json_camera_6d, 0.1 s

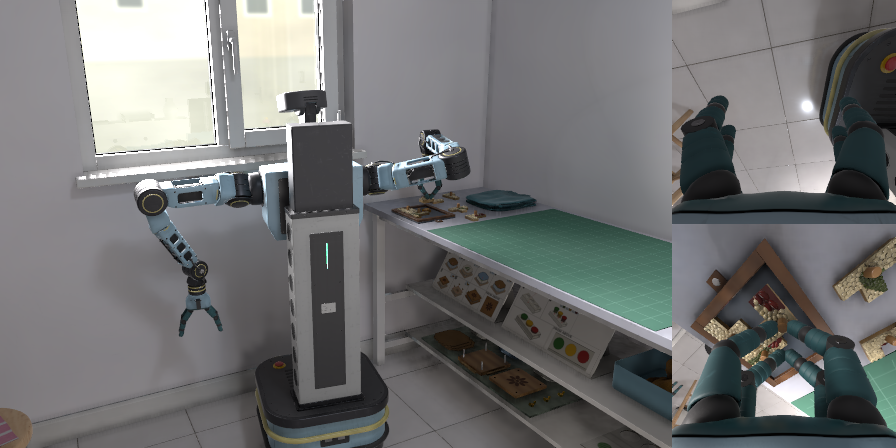R 364 -114 2308, 3 96 29, 97 4 -24, 7, tips 19 -13 131, 19 10 131, -19 7 131, -19 -4 131. L -470 362 2056, 2 96 28, 97 -9 24, 112, tips 19 66 131, 19 -66 131, -19 -66 131, -19 66 131. Base. Camera 1365, -2 -96 -28
{"right": {"position": [0.364, -0.114, 2.308], "rotation": [0.244, -0.287, 0.926, 0.969, 0.042, -0.243], "gripper": 0.007, "thumb": [0.019, -0.013, 0.131], "index": [0.019, 0.010, 0.131], "middle": [-0.019, 0.007, 0.131], "ring": [-0.019, -0.004, 0.131]}, "left": {"position": [-0.470, 0.362, 2.056], "rotation": [-0.260, -0.262, 0.929, 0.965, -0.093, 0.244], "gripper": 0.112, "thumb": [0.019, 0.066, 0.131], "index": [0.019, -0.066, 0.131], "middle": [-0.019, -0.066, 0.131], "ring": [-0.019, 0.066, 0.131]}, "base": [0.000, 0.000, 0.000]}

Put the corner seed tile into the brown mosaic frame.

{"right": {"position": [0.374, -0.094, 2.256], "rotation": [0.242, -0.273, 0.931, 0.970, 0.049, -0.237], "gripper": 0.000, "thumb": [0.019, -0.005, 0.128], "index": [0.019, -0.002, 0.126], "middle": [-0.019, -0.003, 0.126], "ring": [-0.019, 0.007, 0.125]}, "left": {"position": [-0.470, 0.362, 2.056], "rotation": [-0.260, -0.262, 0.930, 0.965, -0.093, 0.244], "gripper": 0.112, "thumb": [0.019, 0.066, 0.131], "index": [0.019, -0.066, 0.131], "middle": [-0.019, -0.066, 0.131], "ring": [-0.019, 0.066, 0.131]}, "base": [0.000, 0.000, 0.000]}
